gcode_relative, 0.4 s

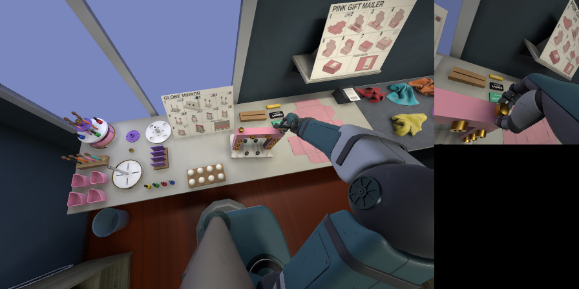R 334 527 276, -5 4 -100, 56 83 0, 20, tips 13 28 124, 25 63 126, 6 63 125. Base. Head 80 67. Camera -50 231 913, 7 38 -92, 99 -17 0

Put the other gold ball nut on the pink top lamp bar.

G91 G1 X1.2 Y-2.1 Z-0.7 A12.1 B16.3 C-22.1 S5.2
M100 (thumb) 0.8 2.1 -0.9
M100 (index) -0.3 -0.9 -0.4
